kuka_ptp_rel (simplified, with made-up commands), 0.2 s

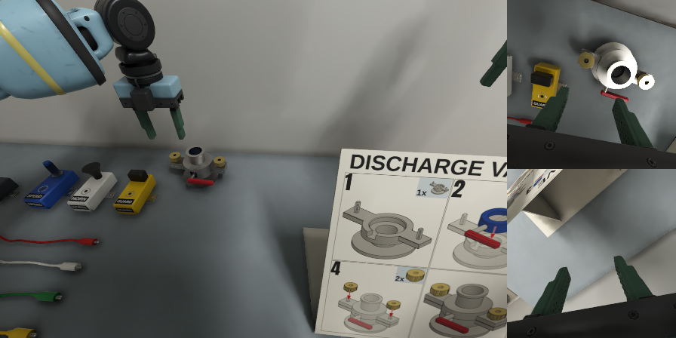R joints 157 47 -96 73 -72 115 -125, 536 -366 316, 0 0 -100, 44 90 0, 60. L joints 136 35 -91 76 100 -99 -136, 602 231 163, 0 -1 -100, 2 -100 1, 60. Torso joints 333. Base. Camera 221 5 418, 73 4 -69, 6 -100 0

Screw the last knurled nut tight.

END
